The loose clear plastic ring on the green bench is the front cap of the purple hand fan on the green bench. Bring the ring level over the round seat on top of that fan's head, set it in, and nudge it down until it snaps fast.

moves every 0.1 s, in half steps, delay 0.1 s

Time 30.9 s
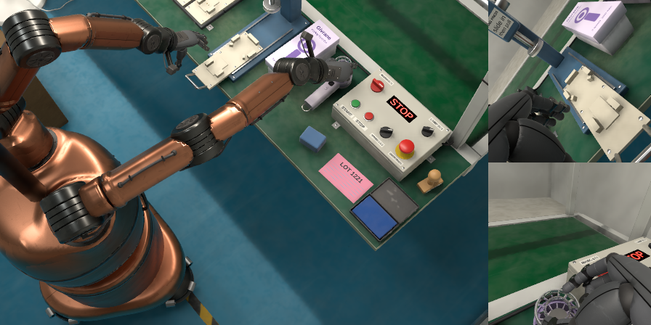C566 R547855476521575563596498471021t513515604i513561605m505536557r492534550e456810402 L445851484500600500422500437081t513510603i518411604m503411605r489410602e378754435

R500508500
hold
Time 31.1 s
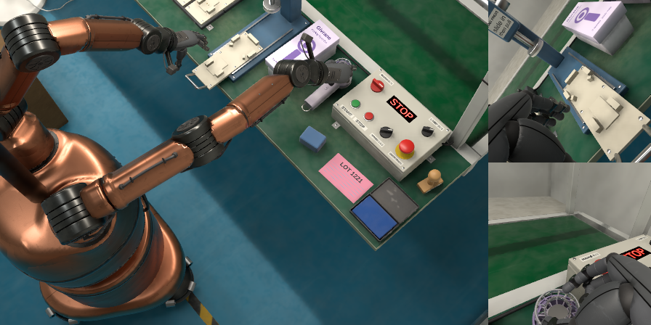C566 R547856476521574563596498471021t513515604i513561605m505536557r492534550e456812402 L445851484500600500422500437081t513510603i518411604m503411605r489410602e377755434

L500500500
hold
hold
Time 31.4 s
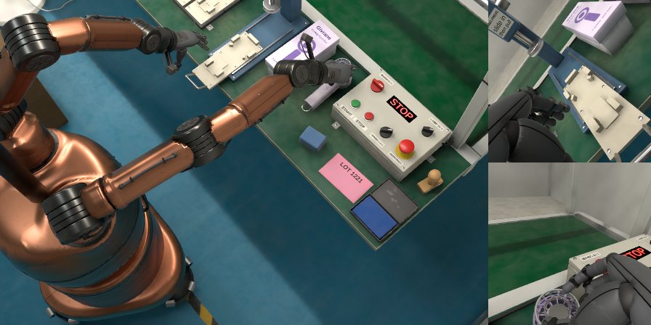C566 R547856476521574563596498471021t513515604i513561605m505536557r492534550e456812402 L445851484500600500422500437081t513510603i518411604m503411605r489410602e378755434

R501500498
R501502498
R501504498
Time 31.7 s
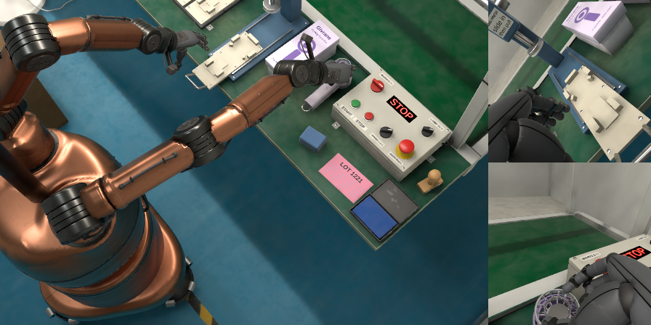C566 R547856476521574563596498471021t513515604i513561605m505536557r492534550e456812402 L445851484500600500422500437081t513510603i518411604m503411605r489410602e378755434

hold
R500502500
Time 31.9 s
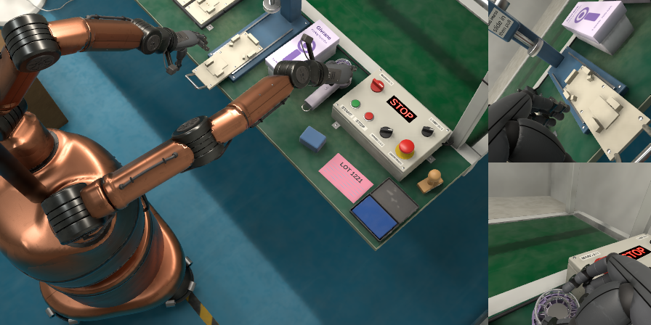C566 R547857476521574563596498471021t513515604i513561605m505536557r492534550e456812402 L445851484500600500422500437081t513510603i518411604m503411605r489410602e378755434

R500502500
R500504500
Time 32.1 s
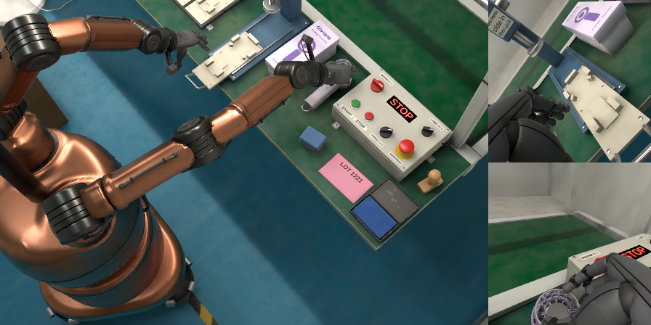C566 R548857476521574563596498471021t513515604i513561605m505536557r492534550e456813402 L445851484500600500422500437081t513510603i518411604m503411605r489410602e378755434

R499502498
hold
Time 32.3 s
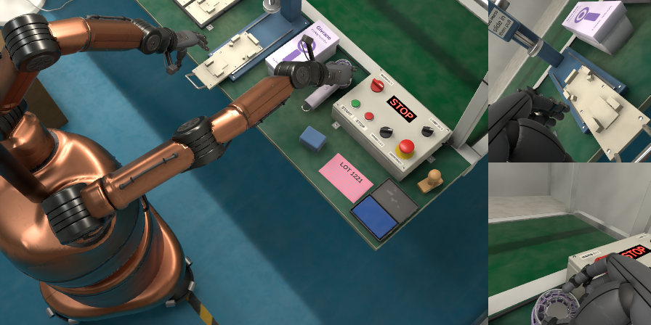C566 R548858476521574563596498471021t513515604i513561605m505536557r492534550e456813402 L445851484500600500422500437081t513510603i518411604m503411605r489410602e378755434

hold
R500500500
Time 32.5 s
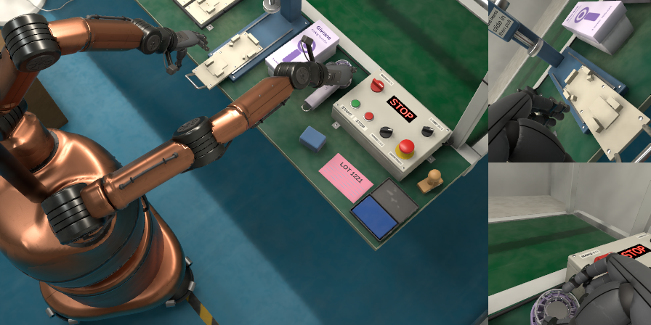C566 R548858475521574564596498471021t513515604i513561605m505536557r492534550e457813402 L445851484500600500422500437081t513510603i518411604m503411605r489410602e378755434

hold
hold
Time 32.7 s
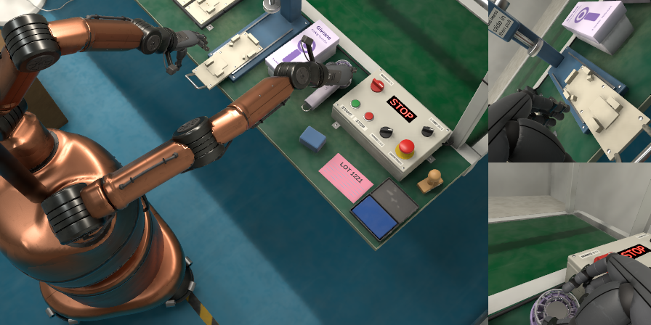C566 R548858475521574563596498471021t513515604i513561605m505536557r492534550e457813402 L445851484500600500422500437081t513510603i518411604m503411605r489410602e378755434

hold
R500500500
R500502500
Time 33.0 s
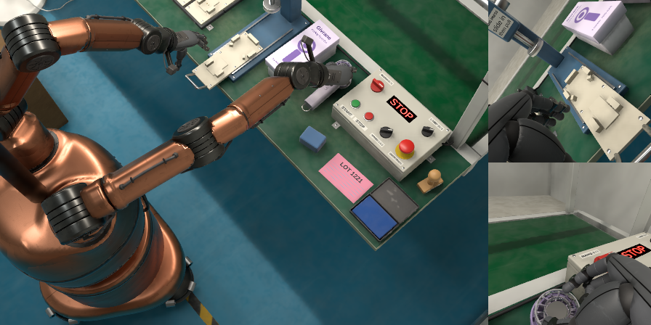C566 R548858475521574563596498471021t513515604i513561605m505536557r492534550e456813402 L445851484500600500422500437081t513510603i518411604m503411605r489410602e378755434

hold
R500502500
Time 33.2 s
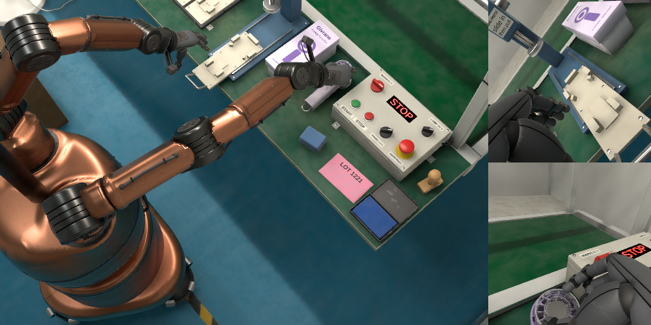C566 R548858475521574563596498471021t513515604i513561605m505536557r492534550e456813402 L445851484500600500422500437081t513510603i518411604m503411605r489410602e378755434

hold
hold
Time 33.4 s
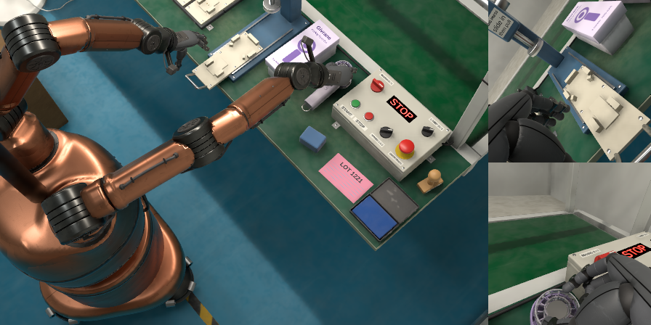C566 R548859475521574563596498471021t513515604i513561605m505536557r492534550e456813402 L445851484500600500422500437081t513510603i518411604m503411605r489410602e378755434

hold
R498500499
hold
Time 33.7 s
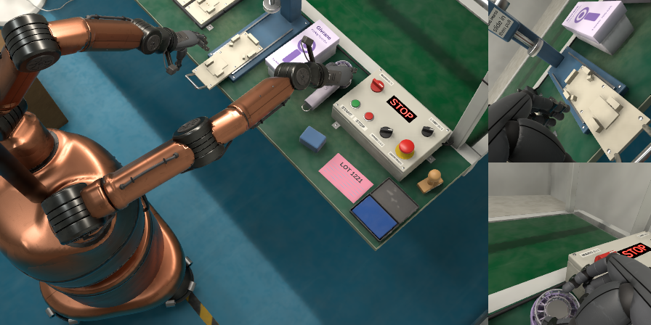C566 R548859475521574564596498471021t513515604i513561605m505536557r492534550e456813402 L445851484500600500422500437081t513510603i518411604m503411605r489410602e378755434

R500500500
R500502500
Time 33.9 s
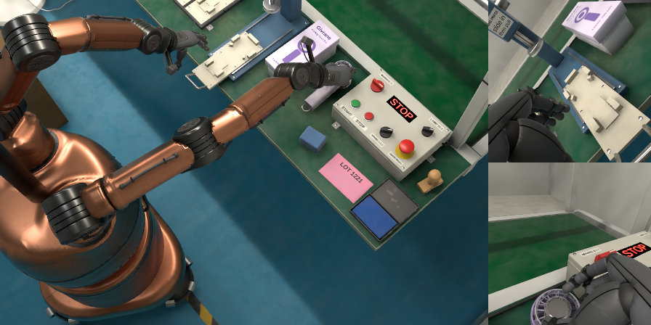C566 R548859475521574564596498471021t513515604i513561605m505536557r492534550e456813402 L445851484500600500422500437081t513510603i518411604m503411605r489410602e378755434

hold
hold
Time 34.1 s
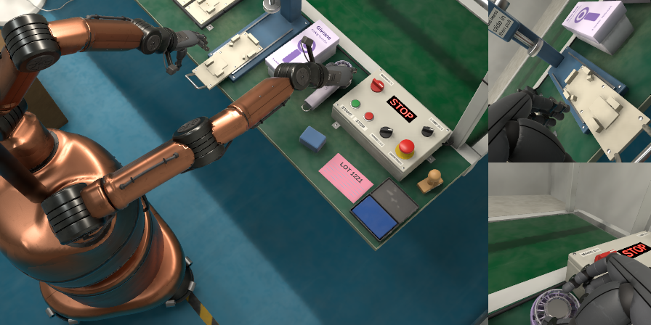C566 R548859475521574564596498471021t513515604i513561605m505536557r492534550e456814402 L445851484500600500422500437081t513510603i518411604m503411605r489410602e378755434

hold
R500502500
hold
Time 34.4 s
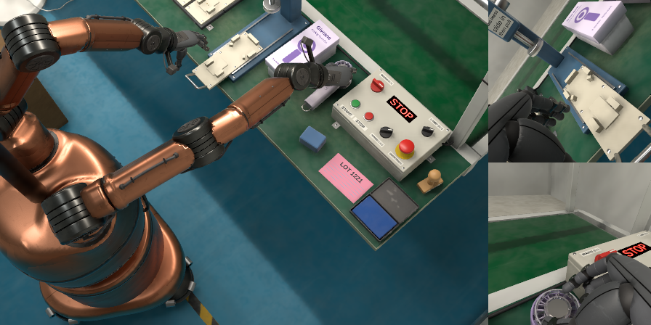C566 R548859475521574564596498471021t513515604i513561605m505536557r492534550e456814402 L445851484500600500422500437081t513510603i518411604m503411605r489410602e378755434

hold
R500498500
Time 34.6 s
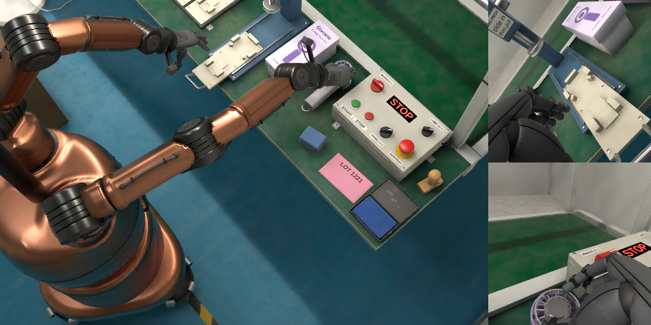C566 R548859475521574564596498471021t513515604i513561605m505536557r492534550e456814402 L445851484500600500422500437081t513510603i518411604m503411605r489410602e378755434

hold
hold
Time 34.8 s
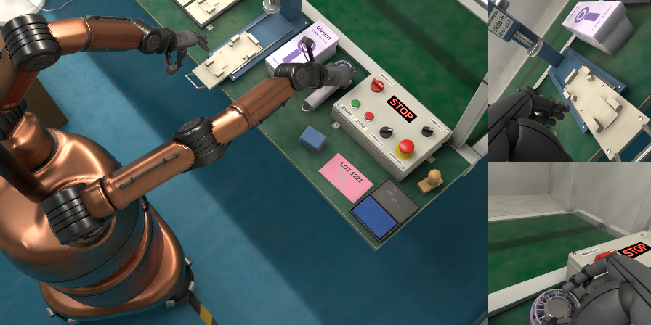C566 R548859475521574563596498471021t513515604i513561605m505536557r492534550e456814402 L445851484500600500422500437081t513510603i518411604m503411605r489410602e378755434

R498500499
hold
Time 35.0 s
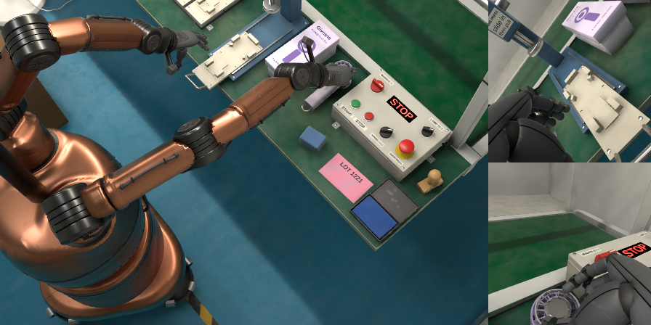C566 R548859475521574563596498471021t513515604i513561605m505536557r492534550e456814402 L445851484500600500422500437081t513510603i518411604m503411605r489410602e378755434

hold
hold
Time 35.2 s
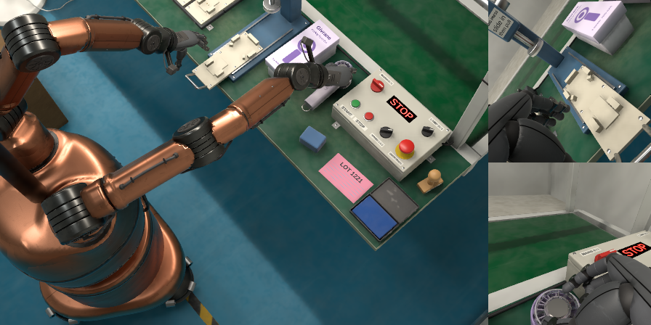C566 R548859475521574564596498471021t513515604i513561605m505536557r492534550e456813402 L445851484500600500422500437081t513510603i518411604m503411605r489410602e378755434

R500500500
hold
R500502500
hold
R500502500
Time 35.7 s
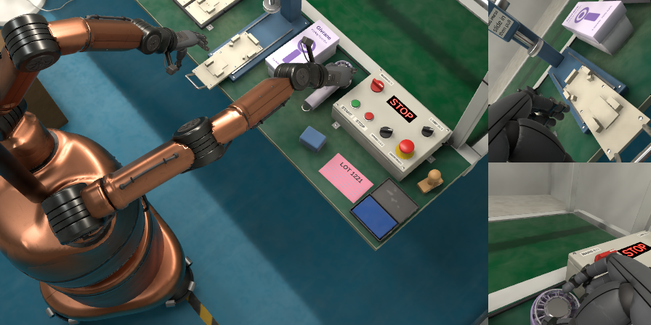C566 R548859475521574564596498471021t513515604i513561605m505536557r492534550e456814402 L445851484500600500422500437081t513510603i518411604m503411605r489410602e378755434

hold
R500504500
Rt499503499i500497499m500501499
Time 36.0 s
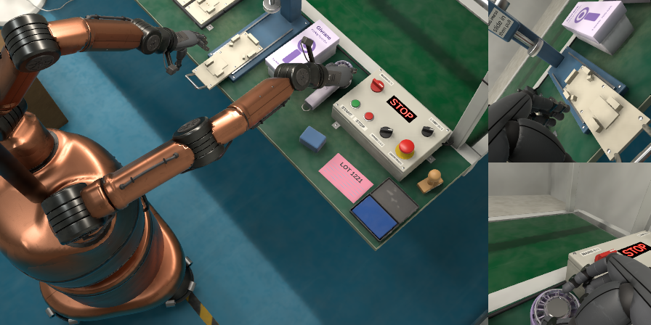C566 R548859475521574564596498471021t514515604i513561605m505536557r492534550e456814402 L445851484500600500422500437081t513510603i518411604m503411605r489410602e378755434

Rt499504499i500496499r500501499
R500504500i500495499m500501498
Rt499505500
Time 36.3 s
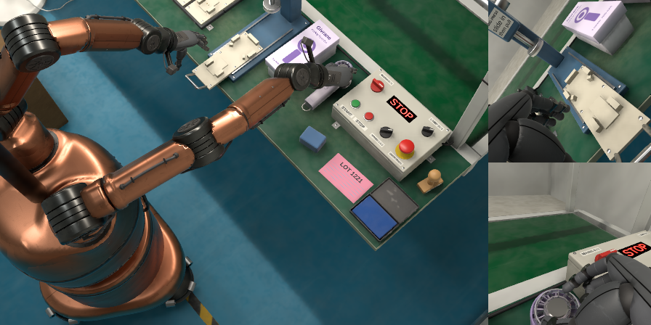C566 R548859475521574564596498471022t514515604i513561605m505537556r492535550e456814402 L445851484500600500422500437081t513510603i518411604m503411605r489410602e378755434

Rm500500498r500500499
R500506500
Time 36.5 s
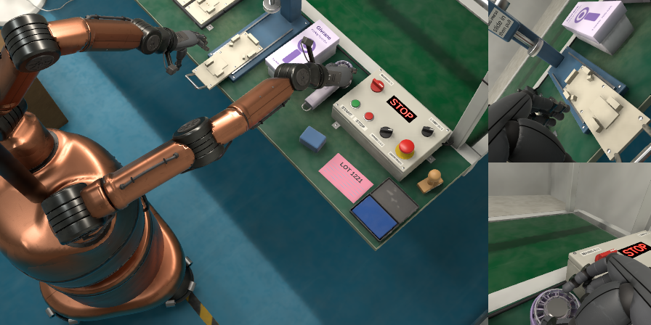C566 R548859475521574564596498471022t514515604i513561605m505538556r492535549e456814402 L445851484500600500422500437081t513510603i518411604m503411605r489410602e378755434

hold
hold
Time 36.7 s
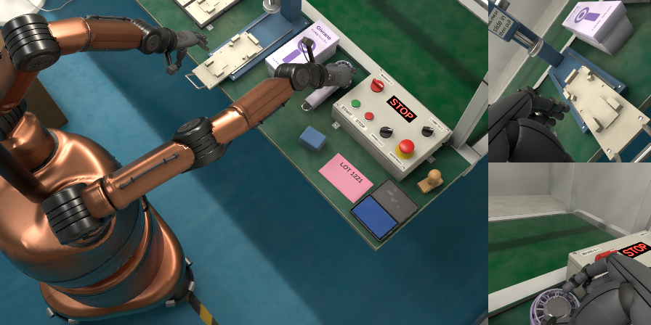C566 R548859475521574564596498471021t514515604i513561605m505537554r492535549e456815403 L445851484500600500422500437081t513510603i518411604m503411605r489410602e378755434

hold
hold
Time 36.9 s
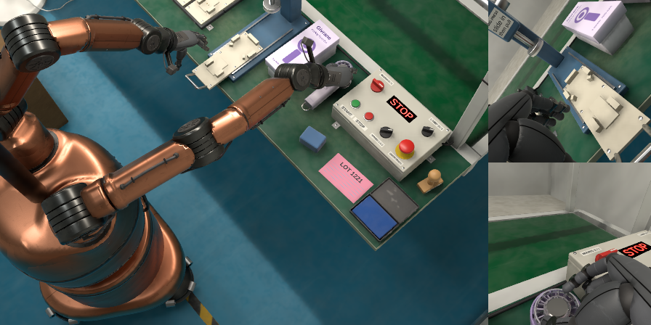C566 R548860475521574564596498471021t514516605i513561605m505537554r492535549e456815403 L445851484500600500422500437081t513510603i518411604m503411605r489410602e378755434

R498506499
hold
hold
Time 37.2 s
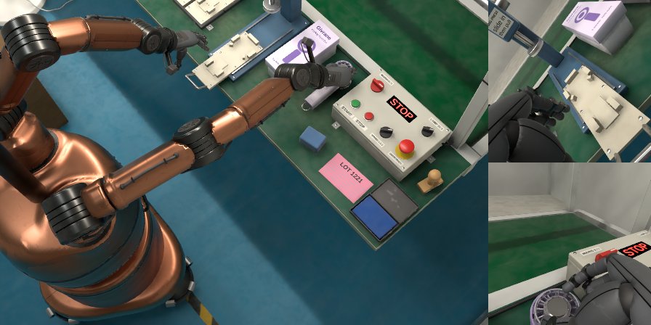C566 R548860475521574564596498471021t514516605i513562605m505537554r492535549e456815402 L445851484500600500422500437081t513510603i518411604m503411605r489410602e378755434

R499508502
hold
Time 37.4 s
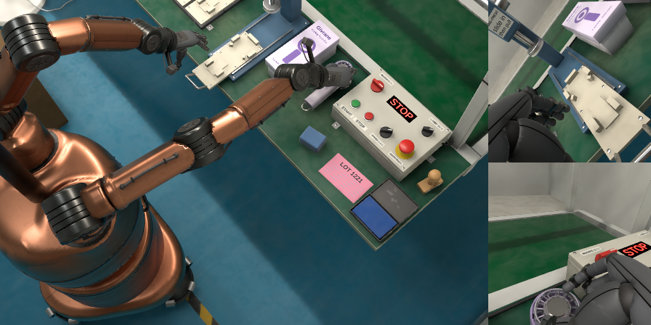C566 R548860475521574564596498471021t514516605i513562605m505537554r492535549e456815403 L445851484500600500422500437081t513510603i518411604m503411605r489410602e378755434

hold
hold
